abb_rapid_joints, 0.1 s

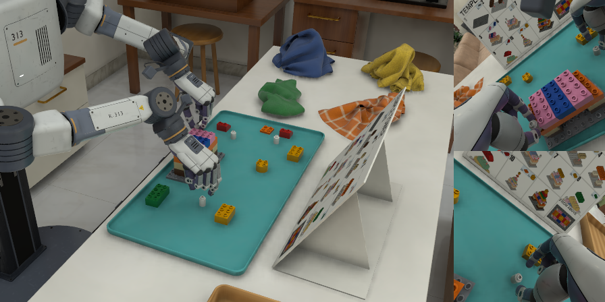R joints 83 28 -92 93 48 -73 75, 631 -77 54, -1 0 -100, 100 -5 0, 18, tips 15 23 124, 16 69 125, 6 44 74, -10 40 66, -21 39 60. L joints 54 35 -54 120 35 -99 61, 526 121 94, 0 0 -100, -100 -1 0, 4, tips 15 -32 124, 16 -58 126, 7 -45 63, -10 -43 56, -22 -41 51. Torso joints 600. Camera 1073 -1005 800, -32 78 -53, 92 39 2
T_ROB_R: MoveAbsJ [82.9,28.1,-92.4,93.1,47.8,-73.0,75.3], vmax, fine, tool0;
T_ROB_R: g_MoveTo 18.5;
T_ROB_R: Set_thumb [15.4,23.0,124.4];
T_ROB_R: Set_index [15.5,69.2,125.3];
T_ROB_R: Set_middle [6.3,43.6,73.8];
T_ROB_R: Set_ring [-10.2,40.2,65.6];
T_ROB_R: Set_little [-21.3,38.9,59.6];
T_ROB_L: MoveAbsJ [54.5,35.3,-54.4,120.1,34.7,-99.2,61.2], vmax, fine, tool0;
T_ROB_L: g_MoveTo 4.3;
T_ROB_L: Set_thumb [15.2,-32.2,123.8];
T_ROB_L: Set_index [16.3,-57.8,125.5];
T_ROB_L: Set_middle [6.7,-45.2,62.5];
T_ROB_L: Set_ring [-9.8,-42.8,55.9];
T_ROB_L: Set_little [-21.7,-41.5,51.1];
Set_torso [600.2];

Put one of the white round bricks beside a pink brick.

T_ROB_R: g_MoveTo 17.1;
T_ROB_R: Set_thumb [15.4,24.0,124.3];
T_ROB_R: Set_index [15.5,69.8,125.1];
T_ROB_R: Set_middle [6.3,43.3,74.4];
T_ROB_R: Set_ring [-9.8,40.2,66.1];
T_ROB_R: Set_little [-21.6,39.3,59.2];
T_ROB_L: MoveAbsJ [54.4,35.2,-54.4,120.0,34.6,-99.1,61.1], vmax, fine, tool0;
T_ROB_L: g_MoveTo 0.0;
T_ROB_L: Set_thumb [16.0,-43.8,120.4];
T_ROB_L: Set_index [17.9,-46.5,121.8];
T_ROB_L: Set_middle [6.7,-45.3,62.6];
T_ROB_L: Set_ring [-9.9,-43.0,55.7];
T_ROB_L: Set_little [-21.3,-41.5,51.1];
